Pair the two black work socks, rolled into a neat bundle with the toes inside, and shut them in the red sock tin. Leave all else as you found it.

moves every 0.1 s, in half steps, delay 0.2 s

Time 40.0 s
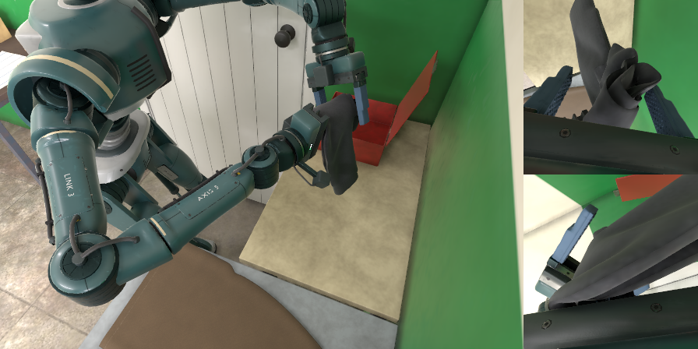C548 R534611388575500567487598514005e434609305 L535616385522585453564451441085e492582478

hold
hold
hold
hold
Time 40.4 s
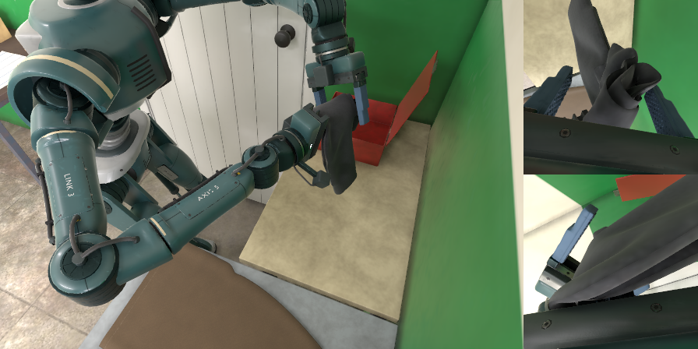C548 R534611388575500567487598514005e434609305 L535616385522585453564451441085e492582478

hold
hold
R500500500533500529500
R500500500569500560500
R500500500584500573500
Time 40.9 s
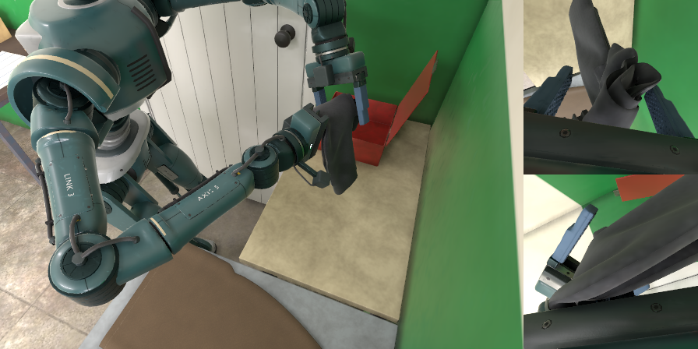C548 R534611388575500567486598516005e434609305 L535616385522585453564451441085e492582478

R500500500582498574500
R500502500582498574500
R500500500582500572500
R500500500582500572500
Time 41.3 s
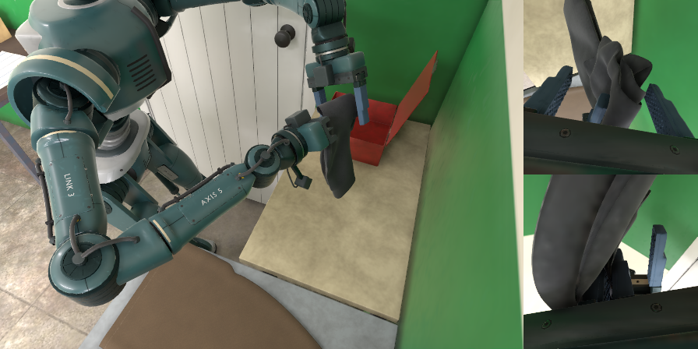C548 R534611388574500567443553563005e434610305 L535616385522585453564451441085e492582478

R500500500582500574500
R500500500582500574500
R498500500584498573500
R500500500584498572500
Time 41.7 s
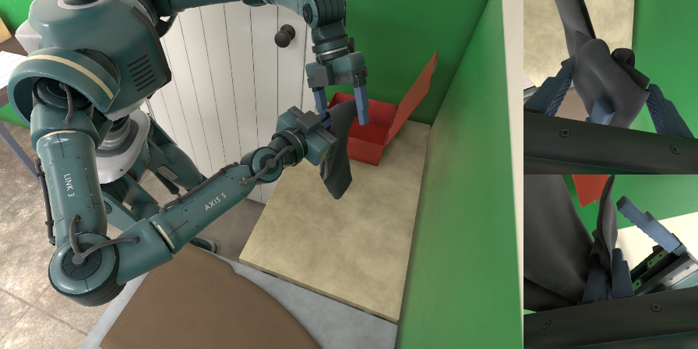C548 R534611388575500566436475573005e434610305 L535616385522585453564451441085e492582478

R500500500582500572500
R500500500582500572500
R500500500582500574500
R500500500582498574500
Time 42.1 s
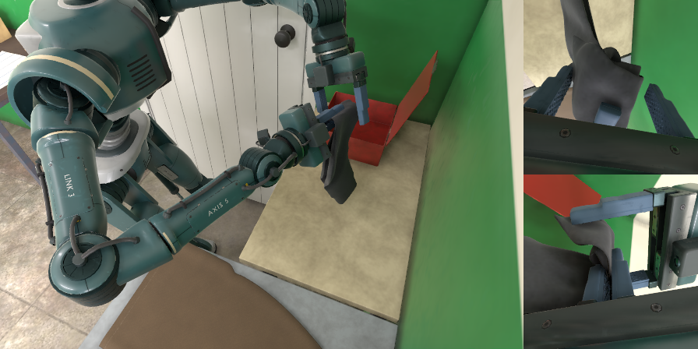C548 R534611388575500566468413537005e434610305 L535616385522585453564451441085e492582478

R500500500582500572500e498514502
R500498500584500572500
R498502500584500573500
R500498500584500573500e497518505
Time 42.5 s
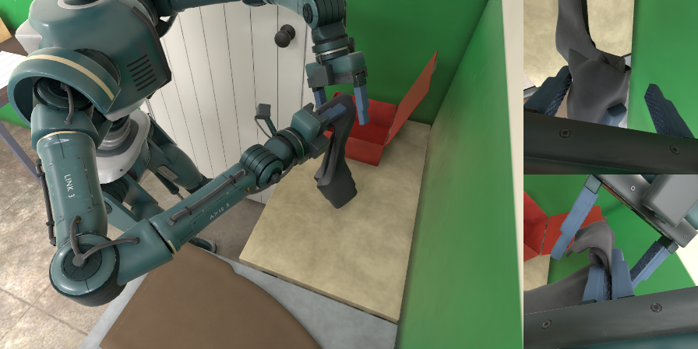C548 R534611388575500566520404478005e433610305 L535616385522585453564451441085e492582478

R500500500576500567500
R500500500548500542500
R502500500518500516500
R500500500503500503500
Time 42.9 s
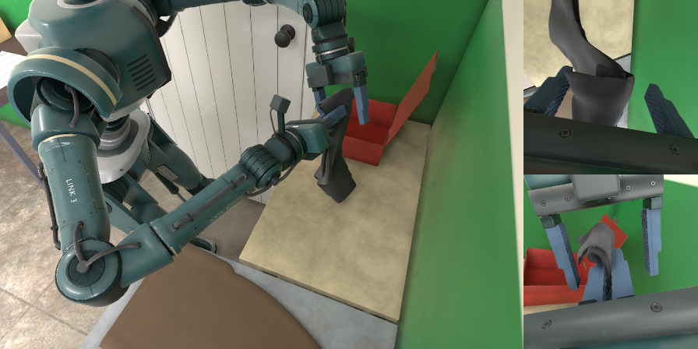C548 R534611388575500566557450435005e433615306 L535616385522585453564451441085e492581478

R500500500
hold
hold
hold
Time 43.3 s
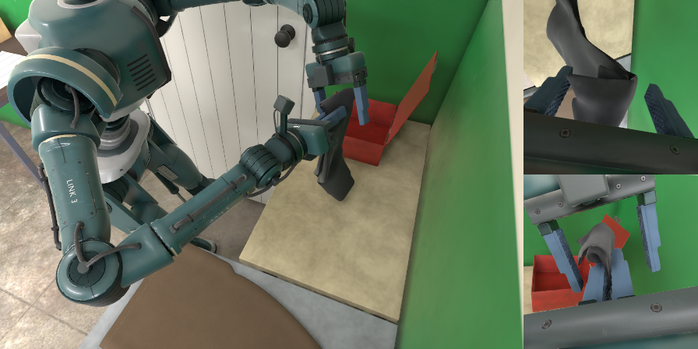C548 R534611388575500566559454433005e433616306 L535616385522585453564451441085e492582478

R500502500492500510500 L498504498490500510477
R500506500484500520500 L497506495482500518500
R500508500479500525500 L497506497479500523500
R500510500479500525500 L495506495479500523500
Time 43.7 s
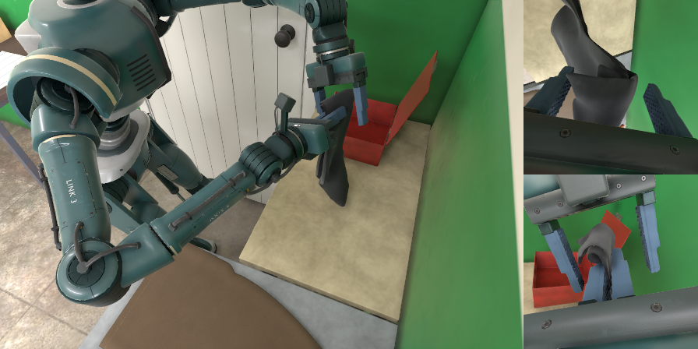C548 R534611388575506566561454435005e433615306 L534617384518584449566452443078e492583479

R498508498479500523500 L495506495479500523500
R498508498479500523500 L495506495479500523500
R497508497479500525500 L495504495479500525500
R497508497481500525500 L493504495479500523500
